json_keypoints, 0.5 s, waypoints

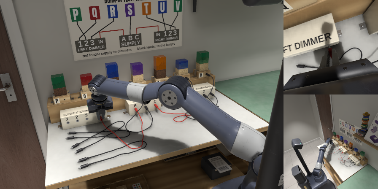R 649 438 49, 42 0 -91, -1 -100 0, 11. Base. Camera -345 546 621, 86 -28 -43, -33 -94 -5
{"arm": {"points": [599.1, 438.6, 157.7, 649.5, 453.8, 48.8, 649.3, 423.1, 48.7]}, "base": [0.0, 0.0, 0.000]}

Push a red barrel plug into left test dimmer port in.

{"arm": {"points": [615.0, 438.5, 158.9, 666.0, 448.1, 50.2, 665.8, 428.1, 50.2]}, "base": [-0.2, 0.0, 0.001]}
